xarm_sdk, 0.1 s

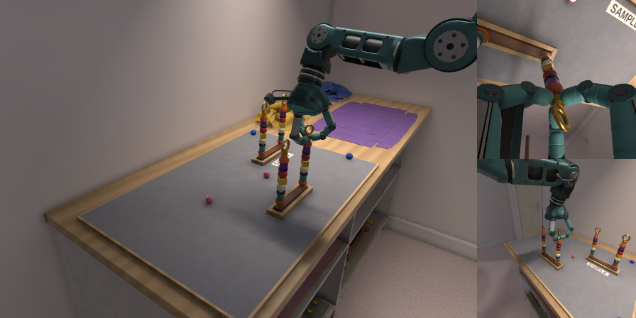R 589 -25 168, -3 -21 -98, -12 -97 21, 11, tips 0 -14 135, 12 7 135, -12 7 135. Base. Camera 260 738 510, 52 -73 -44, -81 -59 2
arm.set_servo_cartesian([589.1, -24.6, 167.7, 167.7, 0.0, -7.0])
arm.set_gripper_position(63)
arm.move_thumb(0.0, -13.5, 134.9)
arm.move_index(12.3, 7.1, 135.4)
arm.move_middle(-11.8, 6.8, 135.4)
base.move(0.0, 0.0, 0.0)

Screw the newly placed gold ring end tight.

arm.set_servo_cartesian([587.7, -24.9, 168.4, 167.7, -0.2, -35.5])
arm.set_gripper_position(0)
arm.move_thumb(0.0, -8.3, 131.5)
arm.move_index(3.8, 2.4, 129.0)
arm.move_middle(-3.5, 2.0, 129.1)
base.move(0.1, 0.0, 0.0)
